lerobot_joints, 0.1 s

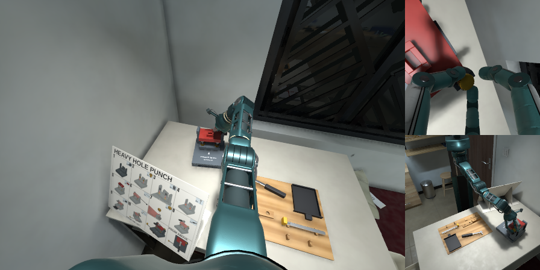R joints -21 63 36 35 -93 45, 684 309 156, 49 27 -83, 79 -55 28, 25, tips 0 -21 153, 17 10 152, -19 11 153. Torso joints 645. Base. Head 34 46. Camera 97 45 742, 58 39 -71, 56 -83 0
{"j1.pos": -20.7, "j2.pos": 63.2, "j3.pos": 36.3, "j4.pos": 35.1, "j5.pos": -93.4, "j6.pos": 45.1, "grip.pos": 17, "thumb_x.pos": 0.0, "thumb_y.pos": -20.9, "thumb_z.pos": 152.9, "index_x.pos": 17.1, "index_y.pos": 9.9, "index_z.pos": 152.2, "middle_x.pos": -19.3, "middle_y.pos": 11.2, "middle_z.pos": 152.9, "t1.pos": 645.3, "forward.pos": 0.0, "left.pos": 0.0, "turn_left.pos": 0.0, "pan.pos": 34.1, "tilt.pos": 45.5}

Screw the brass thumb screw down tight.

{"j1.pos": -23.1, "j2.pos": 57.7, "j3.pos": 48.1, "j4.pos": 32.0, "j5.pos": -89.7, "j6.pos": 61.7, "grip.pos": 16, "thumb_x.pos": 0.0, "thumb_y.pos": -19.9, "thumb_z.pos": 151.9, "index_x.pos": 15.1, "index_y.pos": 8.8, "index_z.pos": 152.2, "middle_x.pos": -18.3, "middle_y.pos": 10.2, "middle_z.pos": 151.9, "t1.pos": 645.2, "forward.pos": 0.0, "left.pos": 0.0, "turn_left.pos": 0.0, "pan.pos": 34.1, "tilt.pos": 45.5}
